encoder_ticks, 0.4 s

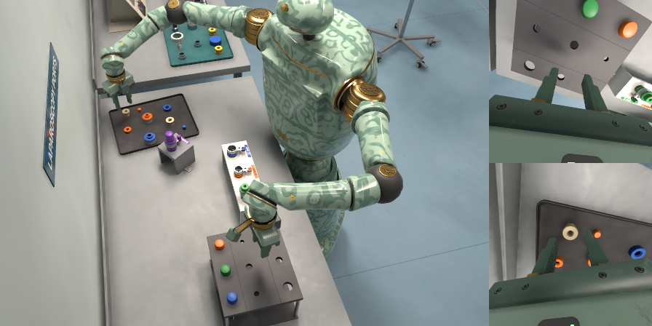R joints 102 62 -117 65 -99 79 -121, 522 -527 66, 1 2 -100, -99 -16 -1, 43. L joints 110 56 -95 86 134 -116 -124, 538 362 231, 0 0 -100, -23 -97 0, 40. Torso joints 285. Base. Camera 920 810 1254, -38 -52 -76, -80 59 0
3207,2753,715,2791,917,2950,666,43,3297,2681,969,3032,3571,733,636,40,285,0,0,2048

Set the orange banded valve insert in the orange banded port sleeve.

3182,2744,721,2780,925,2927,673,43,3296,2680,969,3030,3571,733,636,40,285,0,0,2048
